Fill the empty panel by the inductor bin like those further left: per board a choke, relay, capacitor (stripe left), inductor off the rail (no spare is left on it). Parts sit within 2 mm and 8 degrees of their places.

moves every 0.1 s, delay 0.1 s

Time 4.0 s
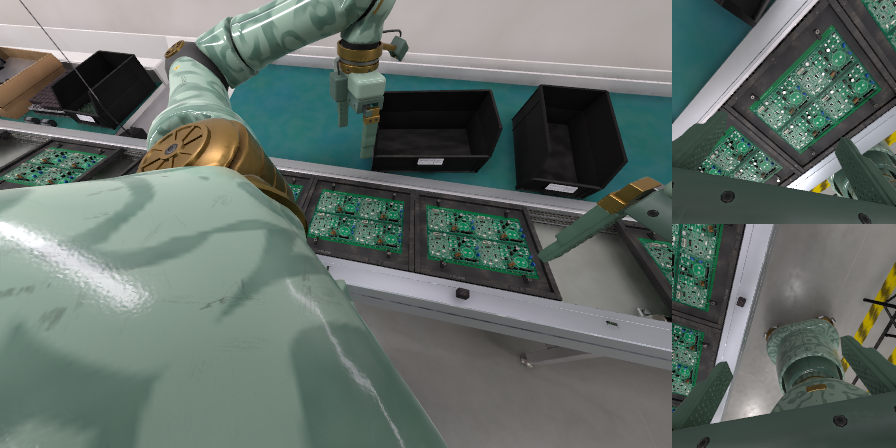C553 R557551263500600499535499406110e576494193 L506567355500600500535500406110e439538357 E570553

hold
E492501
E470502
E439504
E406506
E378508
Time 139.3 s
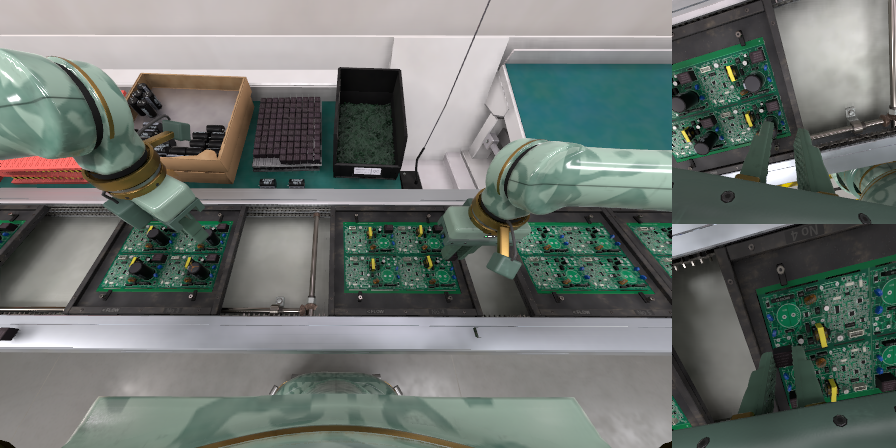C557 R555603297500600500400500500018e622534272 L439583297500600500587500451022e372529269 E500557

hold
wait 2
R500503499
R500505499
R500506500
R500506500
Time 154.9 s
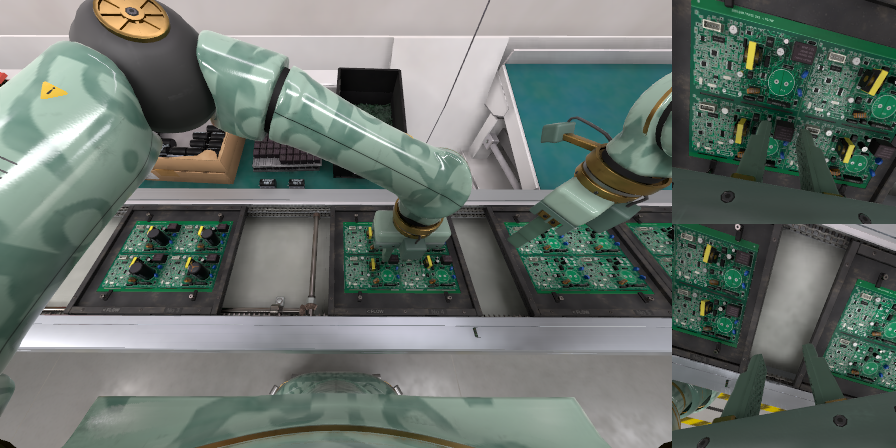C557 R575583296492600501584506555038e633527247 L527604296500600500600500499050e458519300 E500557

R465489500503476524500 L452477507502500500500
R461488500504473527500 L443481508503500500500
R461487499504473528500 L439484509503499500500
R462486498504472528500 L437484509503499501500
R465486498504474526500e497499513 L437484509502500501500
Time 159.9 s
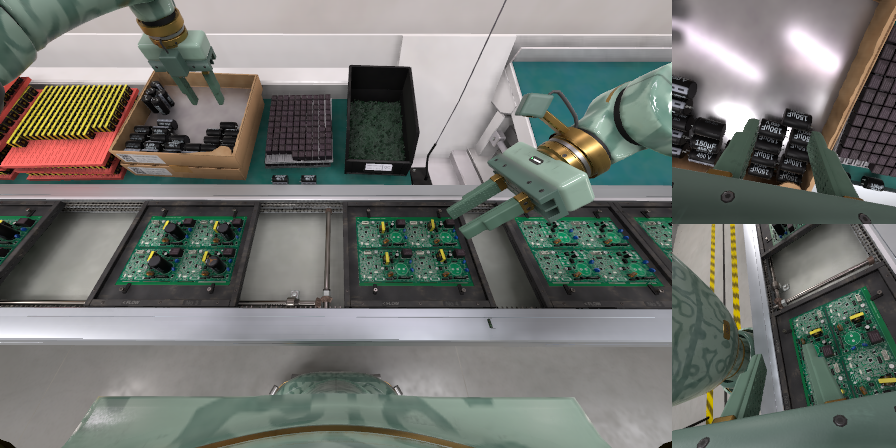C557 R543572295429566476500534594038e631529255 L425573380500599517600500500050e411521299 E500557

hold
hold
L504506499500502500503e501498500
L508515499500503500500e500503500
L511524499500504501500
L512530500500504501500
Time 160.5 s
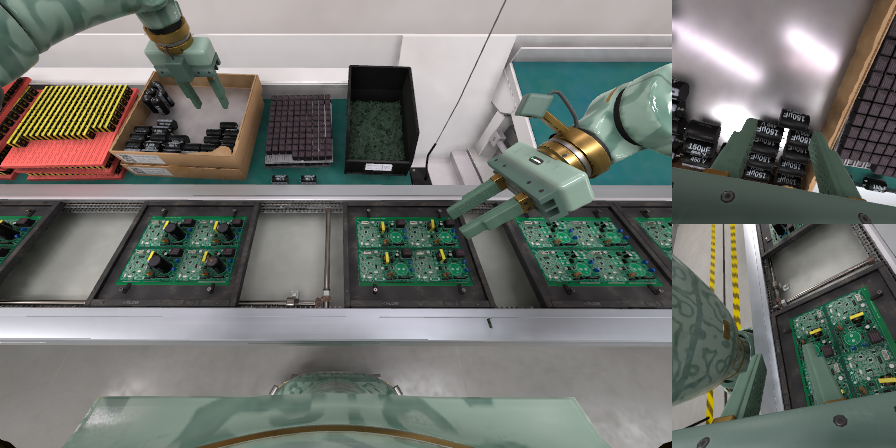C557 R543572295429566476500534594038e631529255 L427578380500599517600500497053e411523299 E500557

L508525501500503501500
L503517501
L500507501
hold
L500499499
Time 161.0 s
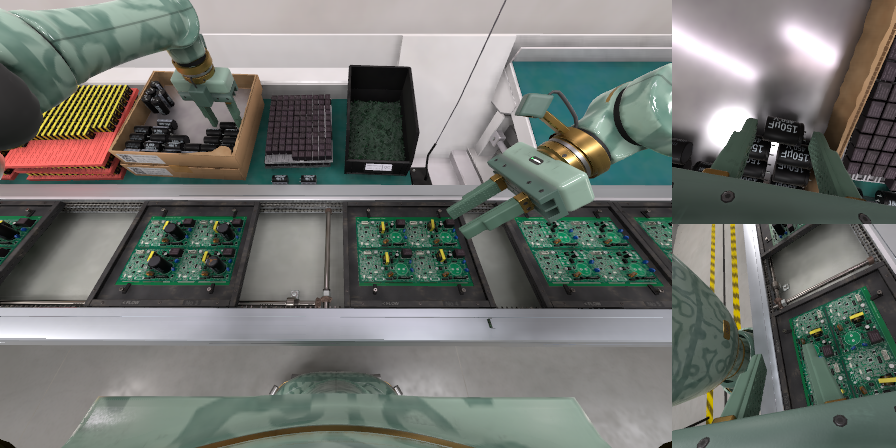C557 R543572295429566476500534594038e631529255 L430588380500599517600501494053e413527300 E500557

L500499499501500500478
hold
L500499500500500500500
hold
hold
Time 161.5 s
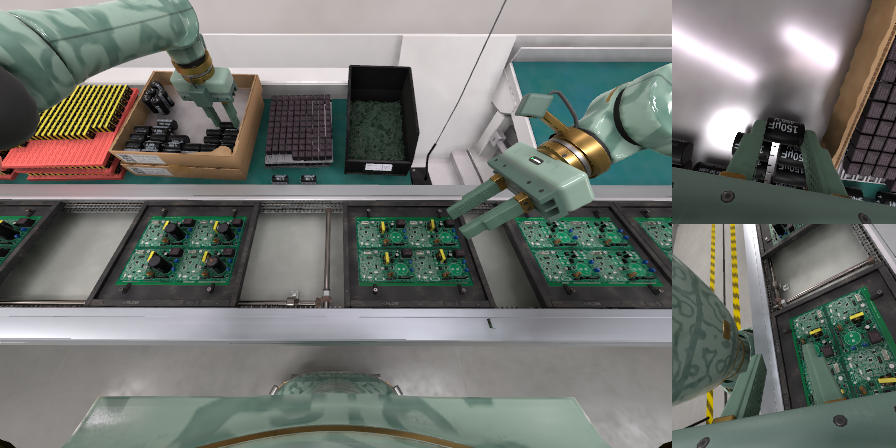C557 R543572295429566476500534594038e631529255 L430588380500598517600501493037e412527300 E500557

L500499499500500500492
hold
hold
R493499501 L500491498
R484499504 L500481496
R471500508 L503467491500504499500
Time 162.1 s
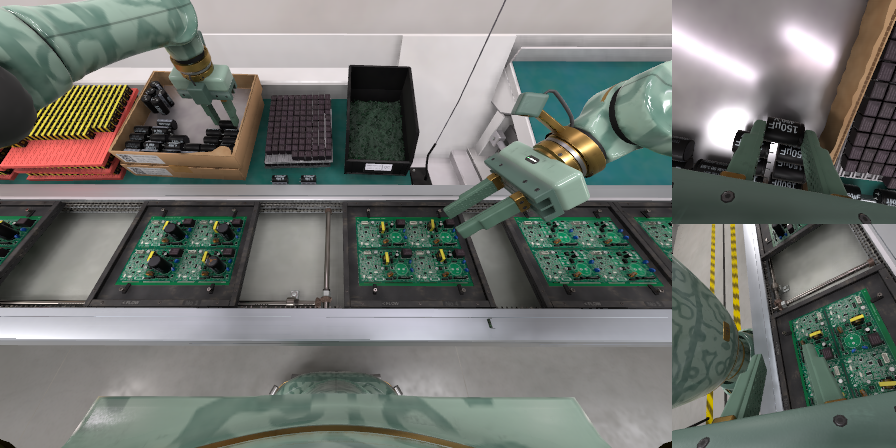C557 R540572296429566476500534594038e630529258 L430584380500598517600502493037e411525300 E500557

R459500511 L509460485499511498500
R453499512 L521473475498525496500e482484489
R454499512e473490538 L532492466498537495500e477494488
R466498509 L536501461498543494500e478504490
R480498506 L537501460499544493500e482508492
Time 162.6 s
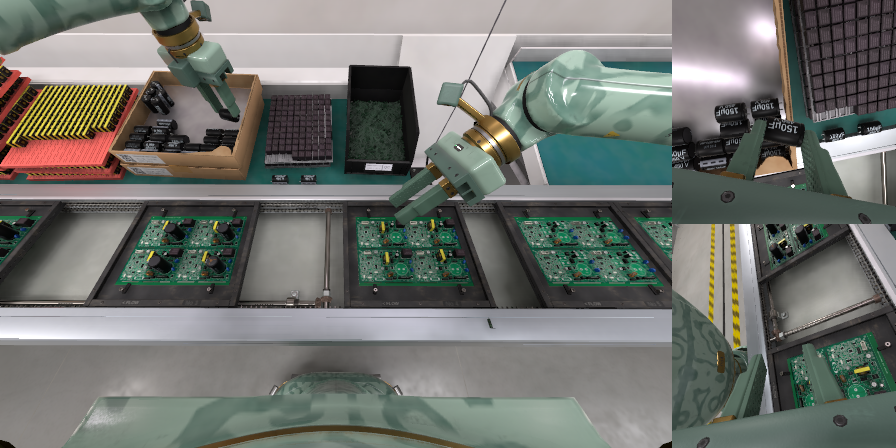C557 R519572302429566475500535594038e620525274 L441573368512598513588496453037e403519295 E500557

R491499502 L538500460501544492500e483510491
L538501459504544491500
R500499500500500500500 L536501460505543490500
R500499500 L537501459506543489500
L538501459509542487500
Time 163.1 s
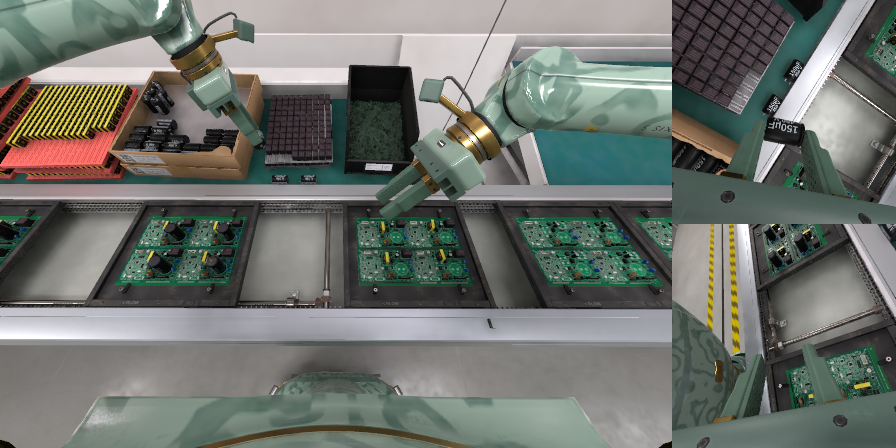C557 R515572303429566476500534594038e616524279 L460573346534594501524492403037e394525291 E500557

L537500460511541486500
L536500460513540485500
L537500461514539484500e498522499
L537500460516539484500
L538500459518538483500
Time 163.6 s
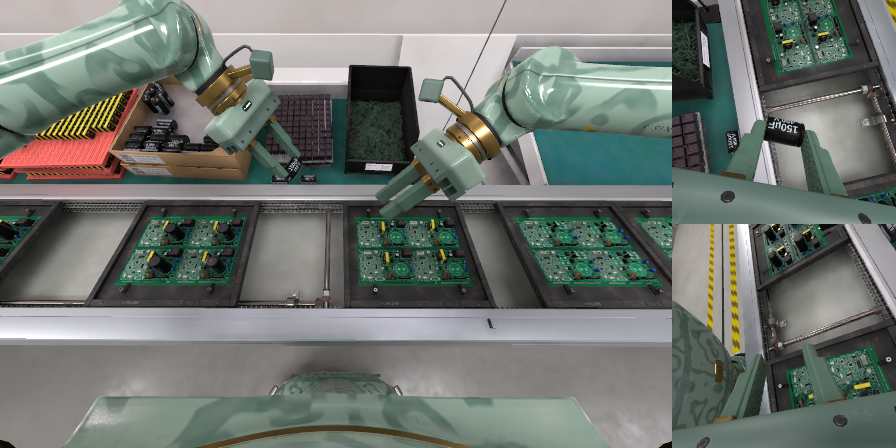C557 R515572303429566476500534594038e616524279 L480573325554584489453519414037e391536290 E500557

L537499459520536481500
L537500460520534480500
L537505464518529483500
L537510468514523486500
L529512479508513491500
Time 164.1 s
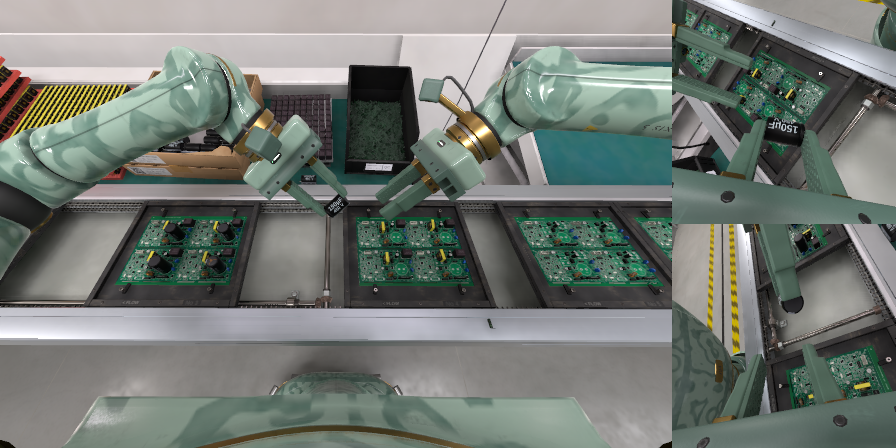C557 R515572303429566476500534594038e616524279 L502575303569568477428563471037e397555291 E500557

L518512489503505496500
L508507496
hold
hold
hold
R496504498
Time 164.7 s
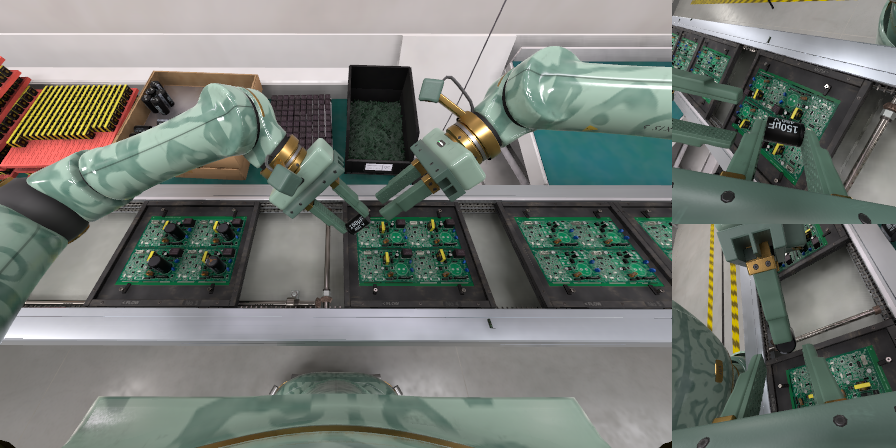C557 R515572303429566476500534594038e616524279 L507578300571566475429567476037e401559291 E500557

R491509497
R488512496
R487512496
R488511496
R490508496
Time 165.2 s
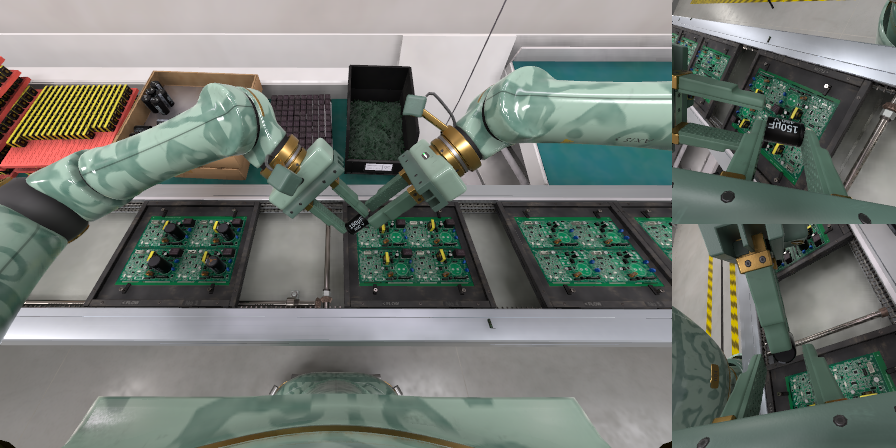C557 R510577301429566476500534594038e612526283 L507578300571566475429567476037e401559291 E500557

R495504497
hold
hold
R500499500500500499462
hold
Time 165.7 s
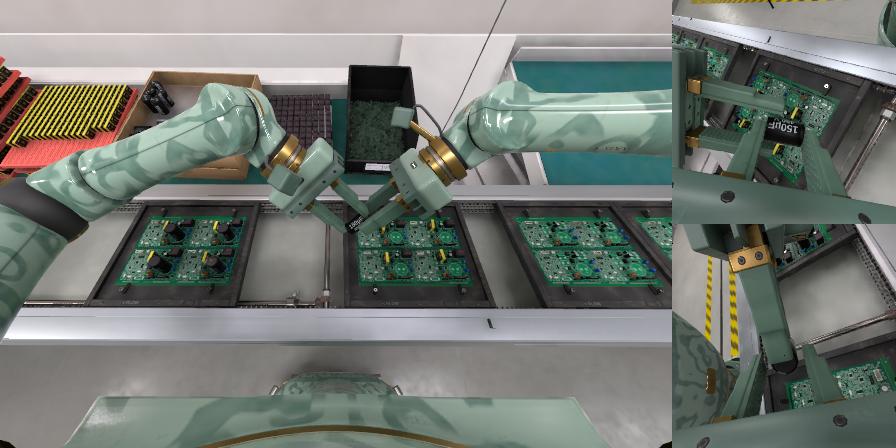C557 R508579301429567476500534594037e611527284 L507578300571566475429567476037e401559291 E500557

R500499499500500500500
L500500499
hold
hold
L500500500500500500510
L500500500500500500509
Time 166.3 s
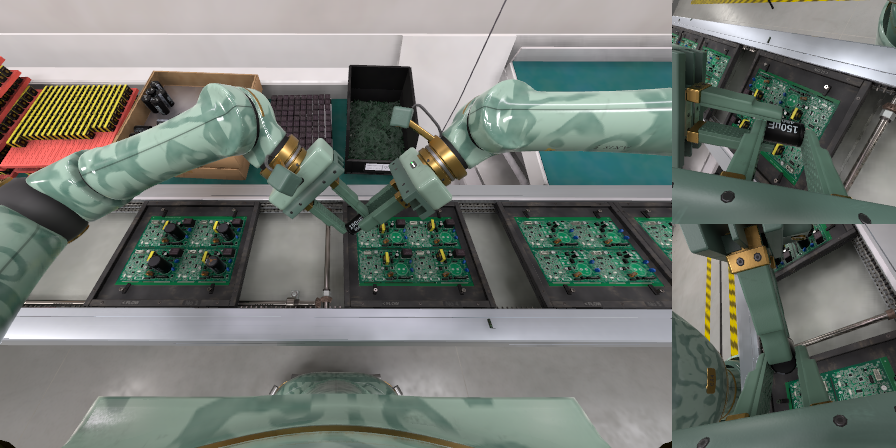C557 R508579301430567476500534594023e611527284 L507578300571566475429567476037e401559291 E500557

L500499499
hold
L499498500
L495495501
L488490504500499501504
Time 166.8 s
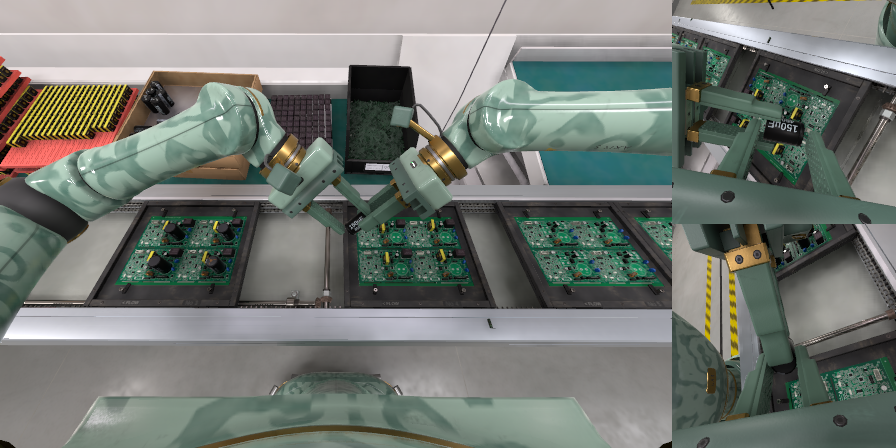C557 R508579301430567476500534594023e611527284 L506578300571566475429567476046e400559291 E500557

L477483511497495503500
R500500499500501500500 L469480520494489506500
R503501500497504497500 L466487529488480512500
R508501502494509494500 L466496535483472517500
R516503504488516489500 L467500538482468518500
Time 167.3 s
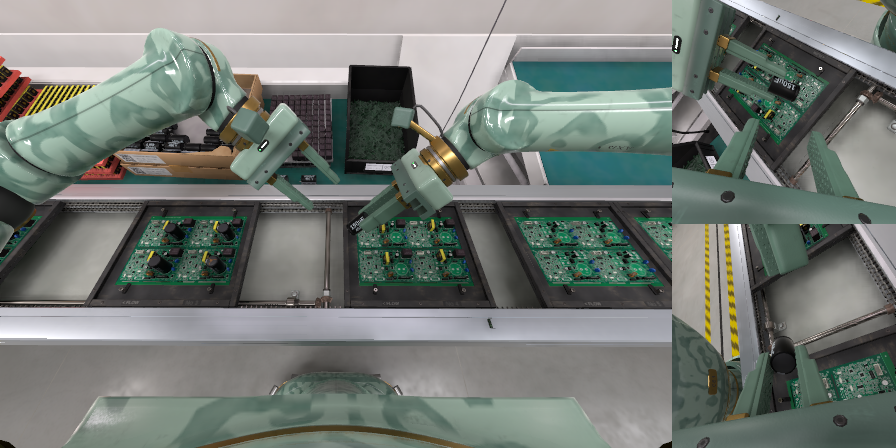C557 R509580301431568477506537593023e611526284 L492571311566573482430552451050e393550289 E500557

R522505504483523484500 L467500538484467517500e495469500
R526505504481528481500e501476492 L467500537485466516500
R528506505480531479500e502484493 L467500537487465515500
R530506505481534479500e503490493 L466500538488463514500
R530506506483535480500e504493493 L466500538490462512500
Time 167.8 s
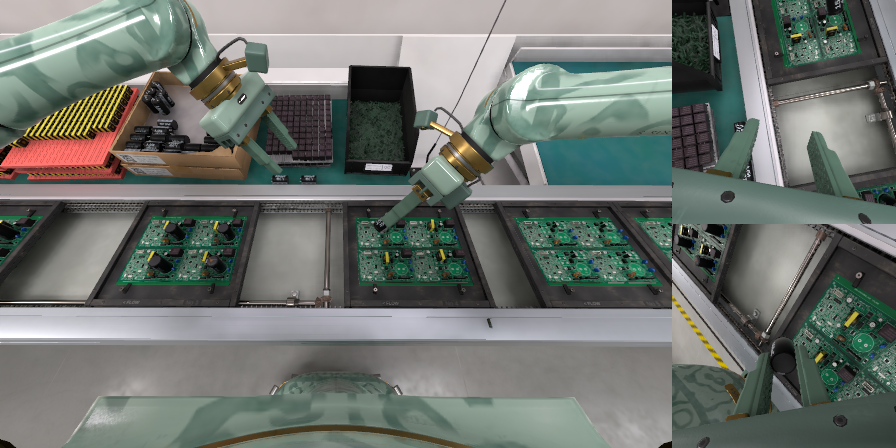C557 R522583304446582483560552560023e613517280 L474572332549587495468513406050e391534289 E500557

R529505506485536481500e503490493 L466499538492461511500e502489500
R530506505486538481500e502490494 L466498538493460510500e507482503
R530506505488539482500e503495494 L467499538494461509500
R530505506490540483500e503498495 L467501538496460508500
R530505506492540483500e505500495 L471513536498463507500
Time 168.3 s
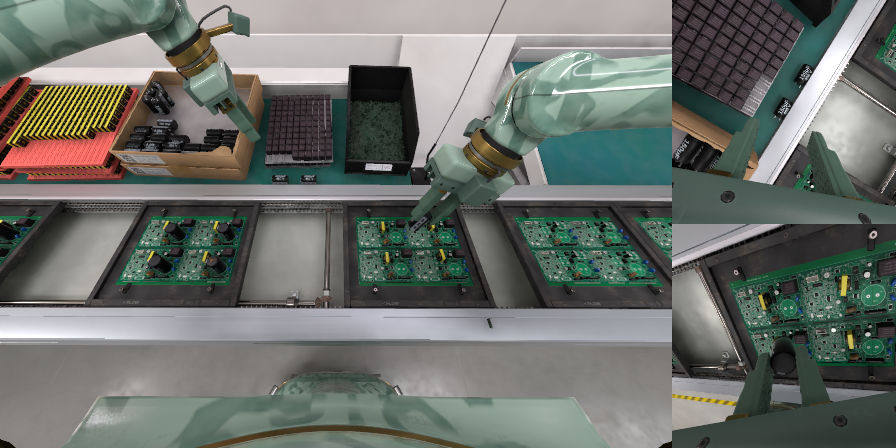C557 R540586307470595492594528483023e616512275 L453572355527596512546498411050e394523291 E500557

R530504505494541484500e502498496 L476525531499469505500
R530505505497542485500e503497495 L487536519500481503500
R529506506499541485500e504502497 L497540508
R525515505500536487500e502507502 L502533503
R520526504500528490500 L503529501
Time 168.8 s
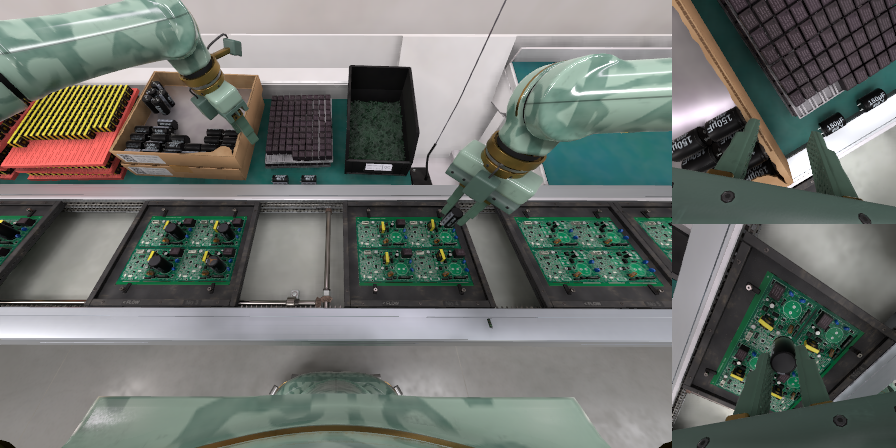C557 R556591312495600500561503421023e617514275 L447585366517597520571502430049e397528295 E500557

R511529505499517495500 L502529502
R503523504 L502529501496501499500
R497493503500496500500 L499504504499500500500
hold
hold
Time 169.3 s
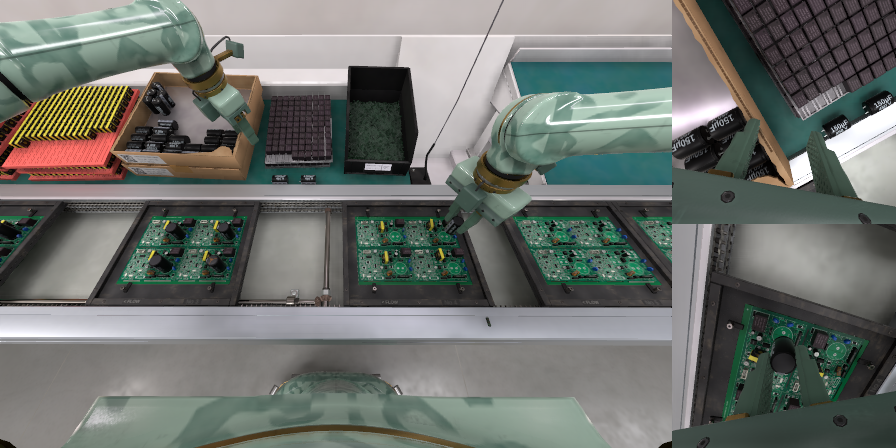C557 R559596312499600501552501414023e616516275 L446584366513597522572506431049e397527294 E500557

hold
hold
R500494501499501500500 L502497500
R501491501499503500500 L502487499500500498500
R501501501500503500500 L506473492501493498500
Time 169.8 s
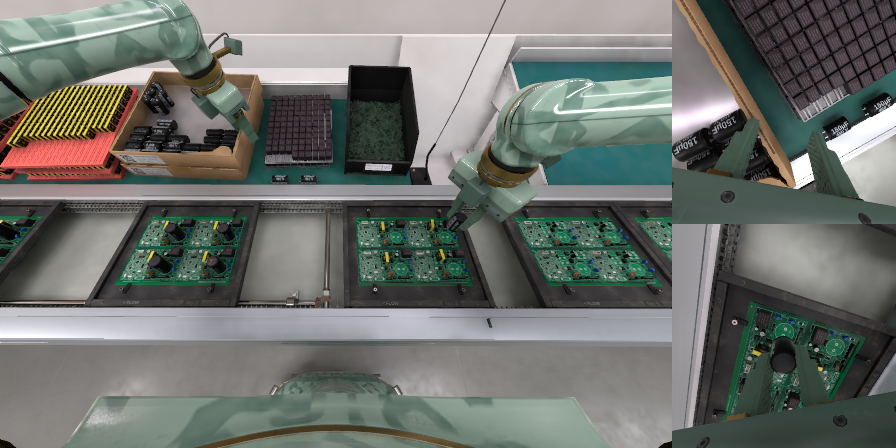C557 R559593311499600499550500414023e617514274 L447582366516596521572503431050e397526293 E500557

R501514500500502500500 L511467482501484498500
R501518499 L518477472502471497500
R500515500 L522494465502462495500e495475490
L523511463502461495500e502479495
R500501499 L520524469502465496500
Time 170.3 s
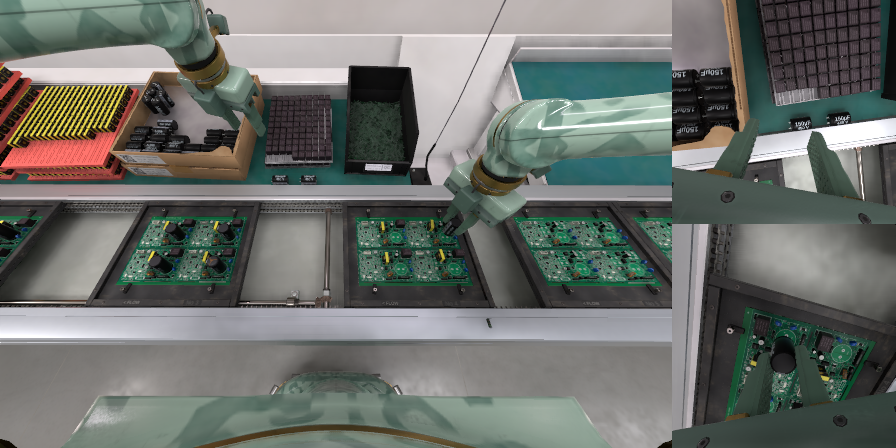C557 R559600312499600499549500413023e616517276 L454574354508595531596501472050e394516289 E500557

L513537483501477498500
L505540497500492499500
L501534502
L500522502
L501510500
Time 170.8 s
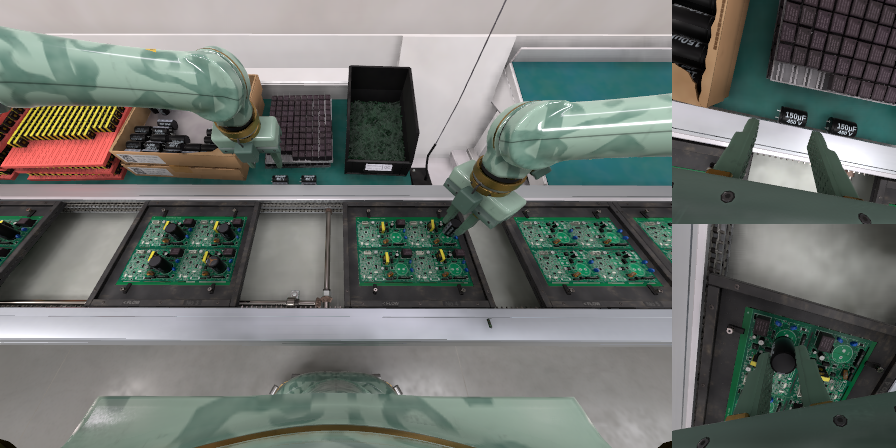C557 R559600312499600499549500413023e616517276 L459592348502594533600498499050e398519292 E500557

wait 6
L499500499
hold
hold
hold
R500503499500502499500
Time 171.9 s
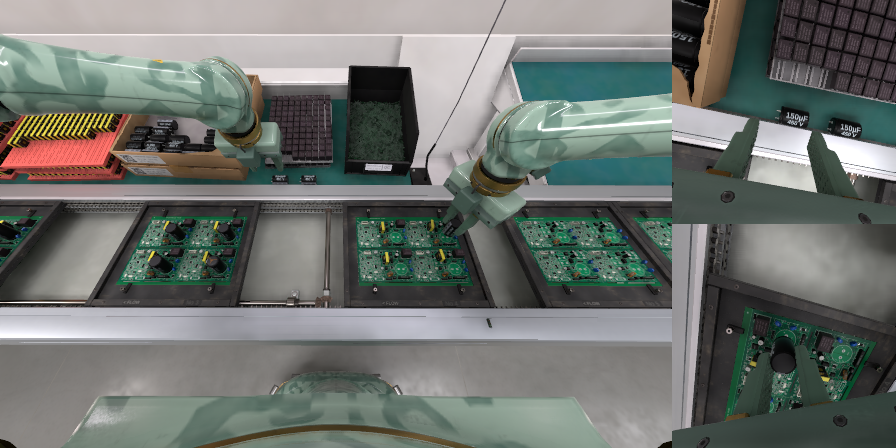C557 R559600312499600499549500413023e616517276 L459594348502594533600498498050e398520293 E500557

R500506499499504499500
R500508499499503499500
R500507499499502499500
R500504499
R500502499
